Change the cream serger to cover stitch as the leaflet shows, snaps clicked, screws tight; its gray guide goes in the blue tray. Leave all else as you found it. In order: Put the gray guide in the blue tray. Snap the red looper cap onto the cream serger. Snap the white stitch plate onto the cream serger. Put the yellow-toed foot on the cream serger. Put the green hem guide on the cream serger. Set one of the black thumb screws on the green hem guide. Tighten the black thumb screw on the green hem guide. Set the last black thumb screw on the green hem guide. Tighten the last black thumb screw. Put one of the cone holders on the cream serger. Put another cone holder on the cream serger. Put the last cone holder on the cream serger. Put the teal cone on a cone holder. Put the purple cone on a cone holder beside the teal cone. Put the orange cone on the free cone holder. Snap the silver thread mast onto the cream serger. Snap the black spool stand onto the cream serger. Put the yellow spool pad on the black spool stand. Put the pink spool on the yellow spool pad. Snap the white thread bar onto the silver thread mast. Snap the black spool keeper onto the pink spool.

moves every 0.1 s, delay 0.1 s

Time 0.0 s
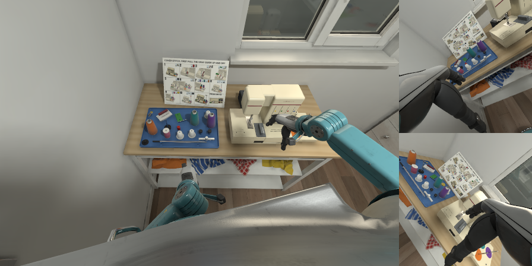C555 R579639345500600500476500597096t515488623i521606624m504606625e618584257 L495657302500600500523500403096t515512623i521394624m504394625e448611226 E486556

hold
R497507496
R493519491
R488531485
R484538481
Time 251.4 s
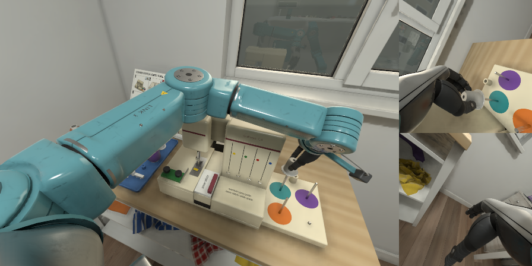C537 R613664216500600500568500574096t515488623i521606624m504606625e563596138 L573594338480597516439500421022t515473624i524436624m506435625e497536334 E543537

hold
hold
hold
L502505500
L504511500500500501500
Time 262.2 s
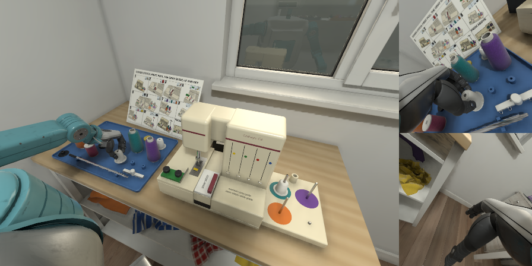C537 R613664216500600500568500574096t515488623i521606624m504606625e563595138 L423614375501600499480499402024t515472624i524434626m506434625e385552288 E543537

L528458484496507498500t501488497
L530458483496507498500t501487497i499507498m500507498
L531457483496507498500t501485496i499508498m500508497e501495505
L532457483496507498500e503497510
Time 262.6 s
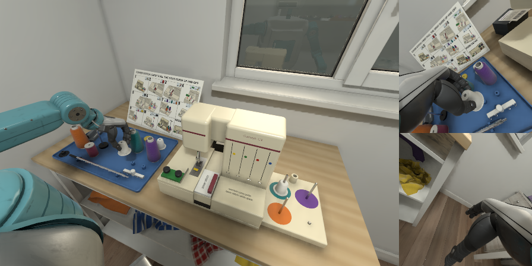C537 R613664216500600500568500574096t515488623i521606624m504606625e563596138 L434598369503600495472496404023t515472624i523434625m506434625e385549288 E543537

L534459482496507498500m500507497e504496514
L536462480496506499500e504495516
L539465479497506499500e506495520
L541468479498506499500e509496525
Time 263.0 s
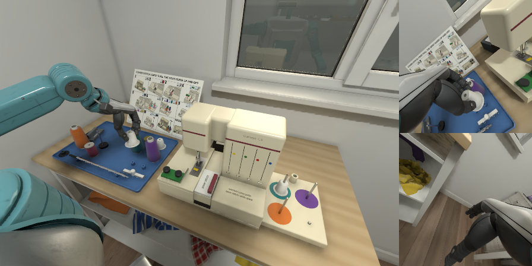C537 R613664216500600500568500574096t515488623i521606624m504606625e563595138 L450579360504599489462491408023t515472624i524434625m506434625e387547295 E543537

L542470479499506499500
L543472478499505499500
L544475477499505500500
L546476477500505500500
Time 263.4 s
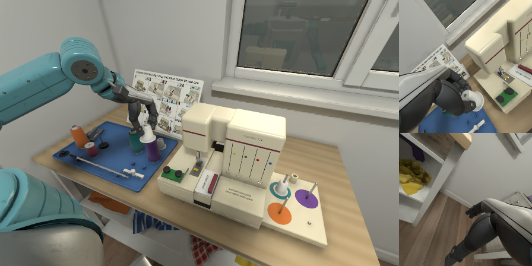C537 R613664216500600500568500574096t515488623i521606624m504606625e563596138 L469567350503599488455491411023t515472624i524434625m506434625e393543308 E543537

L546478477501505500500
L546479477501505499500
L547481477501504499500
L548482476501504500500
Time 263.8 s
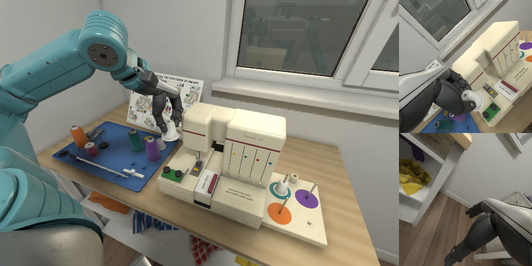C537 R613664216500600500568500574096t515488623i521606624m504606625e563596138 L488558340503599490449493414023t515472624i524434625m506434625e407537325 E543537

L548483476501504500500
L548483476502504500500e554476529
L549485477502504500500
L549487477502504499500
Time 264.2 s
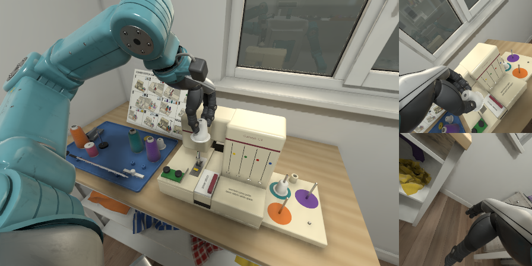C537 R613664216500600500568500574096t515488623i521606624m504606625e563596138 L509551330502600492444495417023t515472624i524434625m506434625e430527338 E543537

L550490478502504499500
L551492480502503500500
L553495481502503500500e559482501
L554499483502503499500
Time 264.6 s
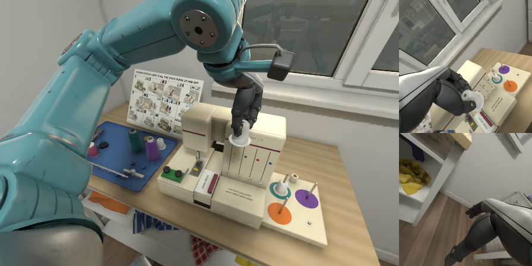C537 R613664216500600500568500574096t515488623i521606624m504606625e563596138 L528548322501600494441496420023t515472624i524434625m506434625e450521342 E543537

L553504486502503499500
L553509490502503499500
L552515495502502499500
L550522499
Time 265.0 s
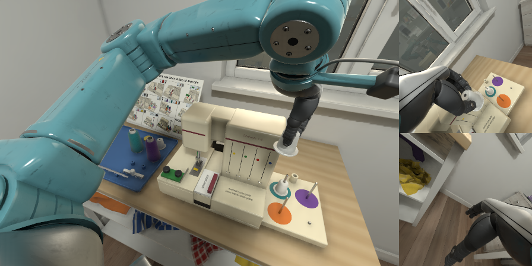C537 R613664216500600500568500574096t515488623i521606624m504606625e563595138 L551550317501600497437499422023t515472624i524434625m506434625e473517340 E543537

L546530505501501500500e533511492
L542535510502500500500
L538539515
L534542517
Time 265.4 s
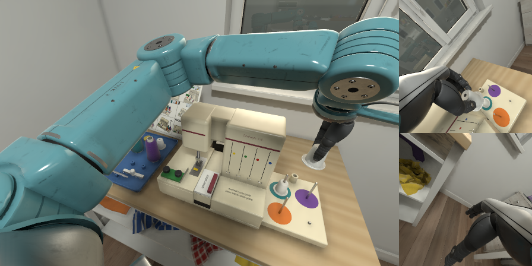C537 R613664216500600500568500574096t515488623i521606624m504606625e563595138 L572564320500600499437500422023t515472624i524434625m506434625e491524335 E543537

L532544518501499499500
L531543518
L531542518501499500500
L529541517e520520488
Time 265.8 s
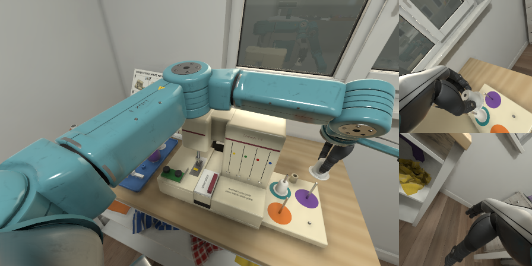C537 R613664216500600500568500574096t515488623i521606624m504606625e563595138 L586582327500600500439500421023t515472624i524434625m506434625e500535331 E543537

L521535513
L511527508
L504516505
hold
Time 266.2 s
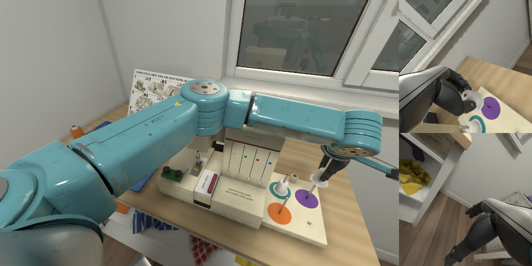C537 R613664216500600500568500574096t515488623i521606624m504606625e563596138 L592594331500600500439500421023t515472624i524434625m506434625e505541328 E543537

hold
L499500500500499500500
hold
L500500500500500500500t500486496
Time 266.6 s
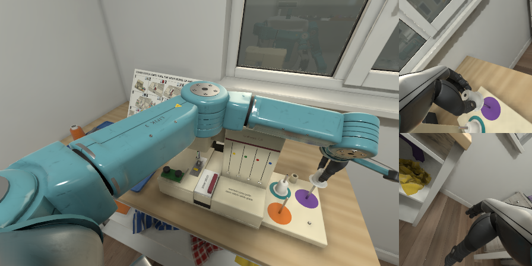C537 R613664216500600500568500574096t515488623i521606624m504606625e563596138 L592594331500600500439500421023t515472624i524434625m506434625e505541328 E543537

L500501500
L500506500500500499500
L499513500499500498500
L499520501
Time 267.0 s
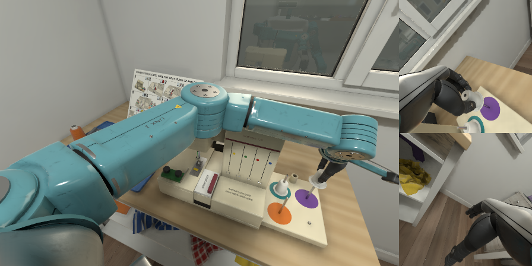C537 R613664216500600500568500574096t515488623i521606624m504606625e563596138 L592597331502600500439501421023t515472624i524435625m506434625e504543329 E543537

L499526501
L500534500
L500538500e503517496
L500533500
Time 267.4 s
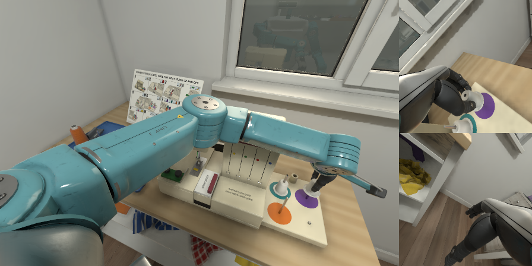C537 R613664216500600500568500574096t515488623i521606624m504606625e563595138 L592611331502600499439501421023t515472624i524435625m506434625e505550328 E543537

L500524500
L500513499
L500504500
hold
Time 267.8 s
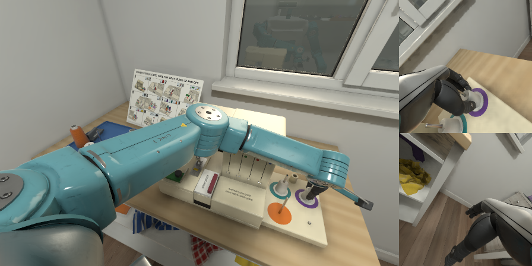C537 R613664216500600500568500574096t515488623i521606624m504606625e563595138 L592617331502600500439501421023t515473624i524435625m506434625e505553327 E543537

hold
Lt501493498i500504499m500503499
Lt499500500i500501500m500501500
Lt500501500i500499500m500499500
Lt500501500i500498500m500498500
Lt500502500i500497500m500497500
Lt500502500i500497500m500497500
Lt500508500i500492500m500492500
Li500492500
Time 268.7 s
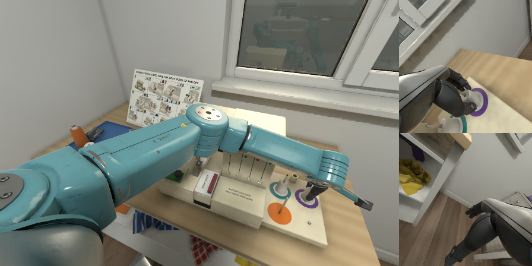C537 R613664216500600500568500574096t515488623i521606624m504606625e563596138 L592617331502600500439501421032t514477624i524430626m506429625e505553327 E543537

Lm500494500
Lt501503500
hold
hold
L500493500
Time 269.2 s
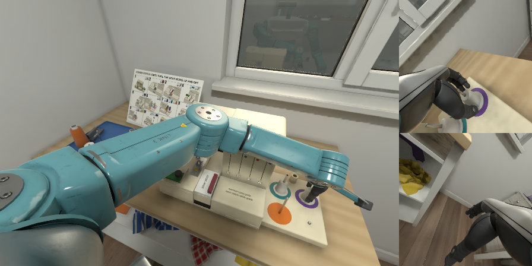C537 R613664216500600500568500574096t515488623i521606624m504606625e563596138 L592617331502600500439501421044t515483624i524424626m506424625e505553327 E543537

L500480500
L499467500501500500500t500499500
L498458500501499501500
L496452500502498502500e499471503
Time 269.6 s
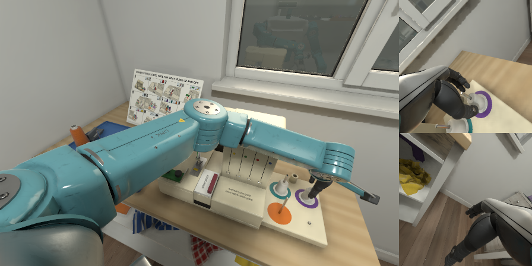C537 R613664216500600500568500574096t515488623i521606624m504606625e563596138 L592607331502600500439502421044t515483624i524423626m506424625e504547329 E543537

L495448501503498502500e498467502
L494445501503497502500e499468500
L494444501503497502500e501469497
L493445501503497502500e498471497
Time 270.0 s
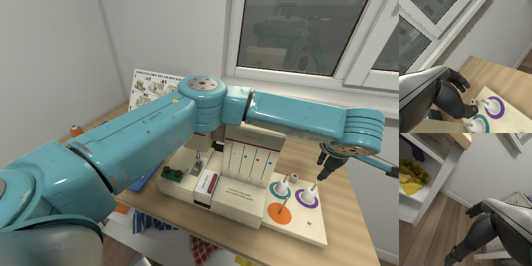C537 R613664216500600500568500574096t515488623i521606624m504606625e563595138 L589584331500600504442503418044t515482624i524423626m506423625e504533329 E543537

L490445503503498502500e496469497
L483449508503498502500
L476453514502499502500
L468461520501500502500
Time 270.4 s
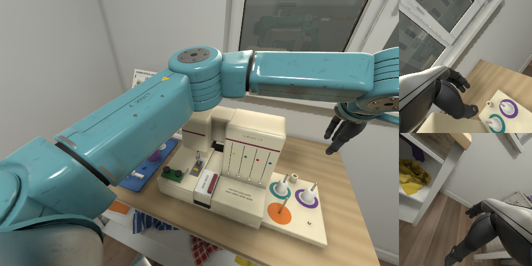C537 R613664216500600500568500574096t515488623i521606624m504606625e563596138 L583562334497600509445506417044t515482624i524423626m506423625e499522330 E543537

L462469524501501501500
L458476528501501501500
L456482529500502501500e456495517
L455488530500502501500e454497515
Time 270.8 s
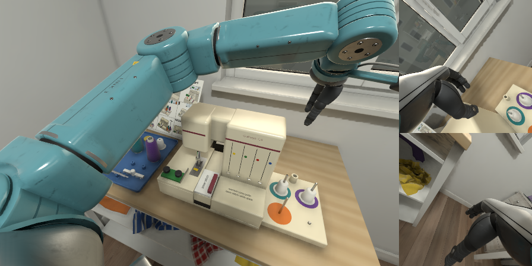C537 R613664216500600500568500574096t515488623i521606624m504606625e563595138 L567549345496599510443506418044t515482624i524423626m506423625e482518337 E543537

L454492531500502501500e451501513
L453495532499503501500
L453497532499503500500
L454500532499503500500
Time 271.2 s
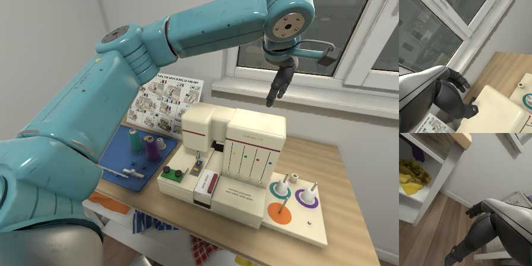C537 R613664216500600500568500574096t515488623i521606624m504606625e563595138 L549546356496599510441506420044t515482624i524423626m506423625e466519341 E543537

L454502531499503500500
L454503531499503500500
L453505531499503500500e459511496
L453508531499503501500e460509493
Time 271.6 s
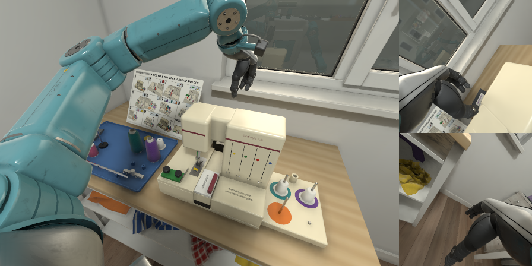C537 R613664216500600500568500574096t515488623i521606624m504606625e563595138 L527547371497600509436505423044t515482624i524423626m506423625e442526342 E543537

L454510531499503500500
L454513530498504500500
L454516528498504500500
L454519527499503500500
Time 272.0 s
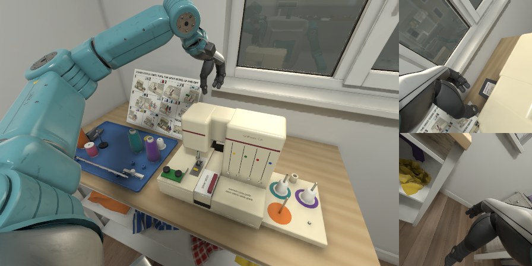C537 R613664216500600500568500574096t515488623i521606624m504606625e563595138 L507552384497600507432503427044t515482624i524423626m506423625e427531338 E543537

L455523525499504500500
L457527523499504500500
L458530522499504500500
L460534519499504499500
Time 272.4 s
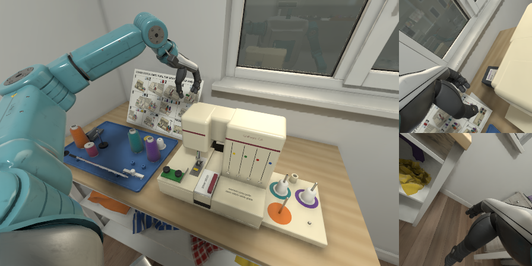C537 R613664216500600500568500574096t515488623i521606624m504606625e563595138 L489562394498600505428502431044t515482624i524423626m506423625e417537333 E543537

L462538516499504499500
L464541514498504500500
L467544512498504500500
L470547509499504500500
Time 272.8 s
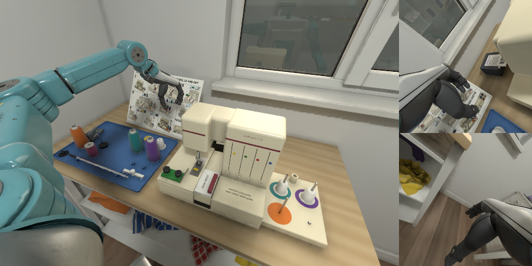C537 R613664216500600500568500574096t515488623i521606624m504606625e563595138 L473579401499600503424501435044t515482624i524423626m506423625e411540329 E543537

L473549506499504500500
L476549503499504500500
L478550501499504499500
L482544500499503499500
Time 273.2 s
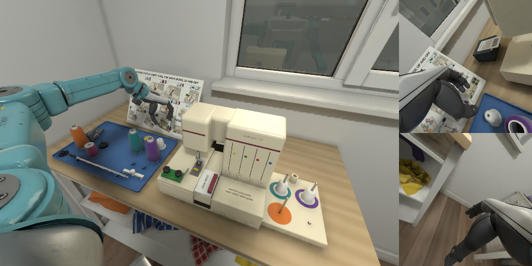C537 R613664216500600500568500574096t515488623i521606624m504606625e563595138 L463597403499600501420500439044t515482624i524423626m506423625e409542327 E543537

L488534499499502500500
L493522499
L497510499500501500500
hold
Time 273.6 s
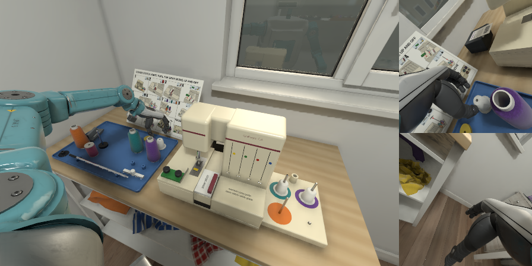C537 R613664216500600500568500574096t515488623i521606624m504606625e563595138 L457612403500600500418500442044t515482624i524423626m506423625e410544328 E543537

hold
L502508499
L502516499
L502519499
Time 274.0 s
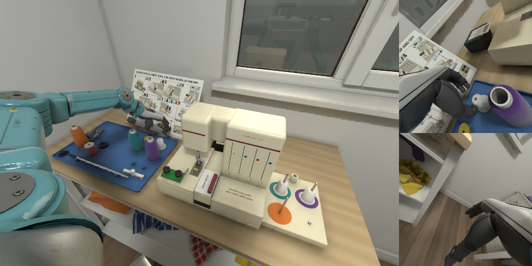C537 R613664216500600500568500574096t515488623i521606624m504606625e563595138 L457615403500600500418500443044t515482624i524423626m506423625e411545329 E543537

L502518499
L501516499
L500514500
L499508500
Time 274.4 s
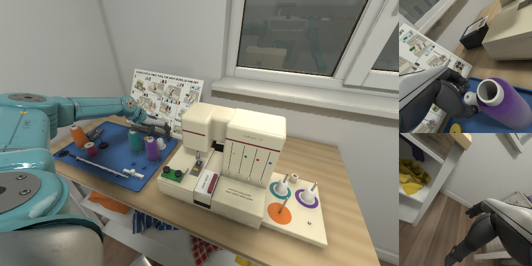C537 R613664216500600500568500574096t515488623i521606624m504606625e563595138 L458622402500600500418500443044t515482624i524423626m506423625e412547330 E543537

L500503500
hold
L500500500t500497500i500503500m500503500
Lt500495500i500506500m500505500
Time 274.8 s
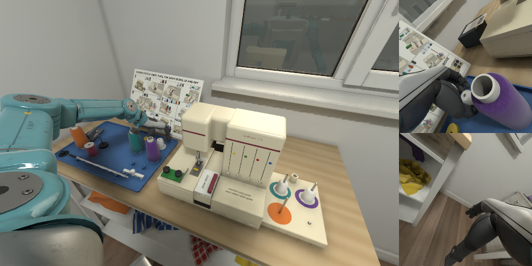C537 R613664216500600500568500574096t515488623i521606624m504606625e563595138 L458623402500600500418500443044t515482624i524423626m506424625e413547330 E543537

hold
Lt500496500i500506500m500505500
Lt500496500i500506500m500505500
Lt500496500i500506500m500505500
